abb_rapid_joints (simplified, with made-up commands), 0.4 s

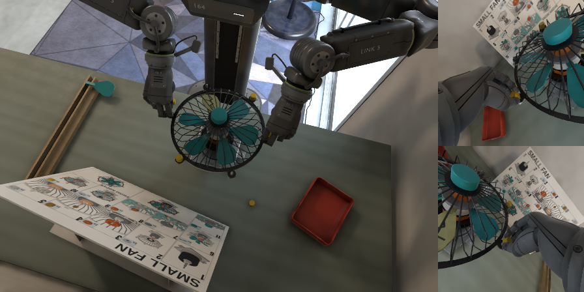R joints 117 33 -112 126 65 -68 92, 461 -48 158, 0 0 -100, 99 16 0, 6, tips 14 30 104, 20 49 105, 4 47 106, -8 36 47, -18 35 43. L joints 113 67 -110 131 66 -64 59, 466 212 159, 0 0 -100, -98 19 0, 6, tips 13 -29 104, 21 -48 105, 5 -48 105, -9 -36 47, -18 -35 42. Torso joints 646. Base. Camera 793 144 732, -42 -7 -90, -25 97 4
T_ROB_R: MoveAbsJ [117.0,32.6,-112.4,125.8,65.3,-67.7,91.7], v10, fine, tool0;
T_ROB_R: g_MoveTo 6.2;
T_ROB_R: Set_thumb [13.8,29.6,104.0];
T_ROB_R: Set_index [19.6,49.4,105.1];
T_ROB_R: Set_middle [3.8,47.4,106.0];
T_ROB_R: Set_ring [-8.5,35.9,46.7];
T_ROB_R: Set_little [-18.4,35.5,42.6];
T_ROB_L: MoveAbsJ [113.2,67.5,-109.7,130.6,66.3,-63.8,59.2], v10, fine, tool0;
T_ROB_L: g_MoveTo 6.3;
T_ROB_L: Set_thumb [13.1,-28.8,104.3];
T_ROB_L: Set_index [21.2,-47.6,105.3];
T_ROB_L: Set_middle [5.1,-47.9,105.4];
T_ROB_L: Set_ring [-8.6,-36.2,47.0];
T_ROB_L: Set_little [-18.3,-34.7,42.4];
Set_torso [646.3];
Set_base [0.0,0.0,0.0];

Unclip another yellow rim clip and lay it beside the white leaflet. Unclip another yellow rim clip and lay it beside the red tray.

T_ROB_R: MoveAbsJ [119.0,34.2,-111.8,122.3,70.0,-63.1,81.0], v50, fine, tool0;
T_ROB_R: g_MoveTo 0.0;
T_ROB_R: Set_thumb [13.0,42.6,100.0];
T_ROB_R: Set_index [18.7,42.4,102.1];
T_ROB_R: Set_middle [5.1,39.4,102.0];
T_ROB_R: Set_ring [-8.6,36.1,46.4];
T_ROB_R: Set_little [-18.1,35.5,42.7];
T_ROB_L: MoveAbsJ [115.0,68.7,-108.4,128.1,70.8,-64.1,53.9], v40, fine, tool0;
T_ROB_L: g_MoveTo 0.0;
T_ROB_L: Set_thumb [13.1,-42.7,99.3];
T_ROB_L: Set_index [18.2,-40.6,103.3];
T_ROB_L: Set_middle [5.1,-39.9,101.4];
T_ROB_L: Set_ring [-9.0,-35.8,46.6];
T_ROB_L: Set_little [-17.8,-34.0,43.1];
Set_base [-0.2,-0.1,0.0];
